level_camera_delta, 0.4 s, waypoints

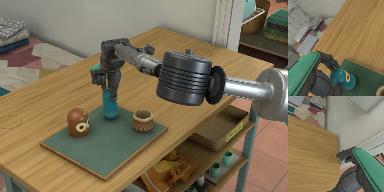R 314 398 1335, 0 100 0, -44 0 90, 96, tips 15 -12 123, 21 106 124, 4 106 125, -13 107 122, -28 104 102. L -85 653 1097, -1 100 -1, 36 -1 -93, 38, tips 15 -22 124, 24 -75 125, 6 -75 125, -10 -42 56, -22 -42 51. Camera 753, 1 52 86, 100 -3 0

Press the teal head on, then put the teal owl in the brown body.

R500501500 L511469496500500500485t505461485i497520495m499519494r500501501l501501501
